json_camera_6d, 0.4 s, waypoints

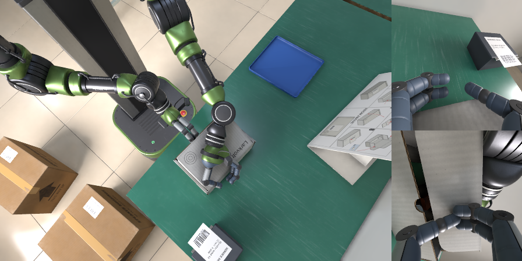R 0 33 753, 71 70 -8, 6 -17 -98, 0, tips 0 -3 127, 12 3 130, -12 4 129. L 99 178 738, 34 89 30, -87 42 -26, 22, tips 0 20 129, 12 -19 130, -12 -19 131. Base. Camera 846, -11 -32 -94
{"right": {"position": [0.000, 0.033, 0.753], "rotation": [0.703, -0.693, 0.161, 0.056, -0.171, -0.984], "gripper": 0.000, "thumb": [0.000, -0.003, 0.127], "index": [0.012, 0.003, 0.130], "middle": [-0.012, 0.004, 0.129]}, "left": {"position": [0.099, 0.178, 0.738], "rotation": [0.361, 0.173, -0.916, -0.869, 0.418, -0.264], "gripper": 0.022, "thumb": [0.000, 0.020, 0.129], "index": [0.012, -0.019, 0.130], "middle": [-0.012, -0.019, 0.131]}, "base": [0.000, 0.000, 0.000]}

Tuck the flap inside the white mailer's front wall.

{"right": {"position": [0.000, 0.033, 0.768], "rotation": [0.703, -0.692, 0.160, 0.055, -0.171, -0.984], "gripper": 0.000, "thumb": [0.000, 0.000, 0.125], "index": [0.012, 0.000, 0.129], "middle": [-0.012, 0.002, 0.129]}, "left": {"position": [0.097, 0.174, 0.740], "rotation": [0.292, 0.079, -0.953, -0.881, 0.410, -0.236], "gripper": 0.021, "thumb": [0.000, 0.019, 0.129], "index": [0.012, -0.019, 0.130], "middle": [-0.012, -0.019, 0.131]}, "base": [0.000, 0.000, 0.000]}
